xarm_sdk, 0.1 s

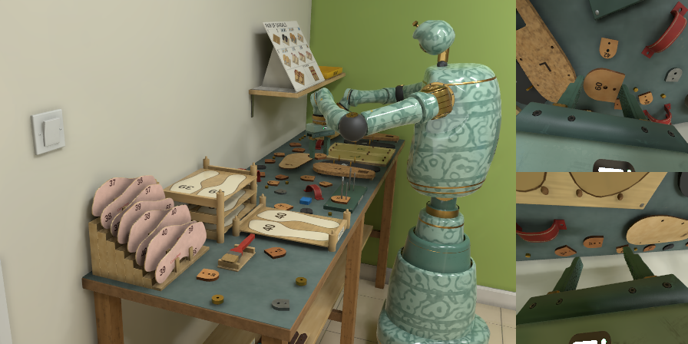R 576 -210 105, 59 22 -78, -34 94 1, 72. L 467 210 115, 0 0 -100, 52 85 0, 61. Base. Camera -45 2107 645, 36 -89 -30, -93 -38 2
right.set_servo_cartesian([575.9, -210.2, 104.5, 179.6, 38.7, -160.4])
right.set_gripper_position(556)
left.set_servo_cartesian([466.9, 210.4, 115.1, 180.0, 0.3, 148.6])
left.set_gripper_position(470)
base.move(0.0, 0.0, 0.0)

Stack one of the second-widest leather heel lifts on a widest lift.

right.set_servo_cartesian([576.0, -210.0, 104.4, 179.6, 38.7, -160.4])
left.set_servo_cartesian([467.0, 210.6, 115.0, 180.0, 0.4, 148.6])
left.set_gripper_position(392)
base.move(3.2, -31.5, 0.0)
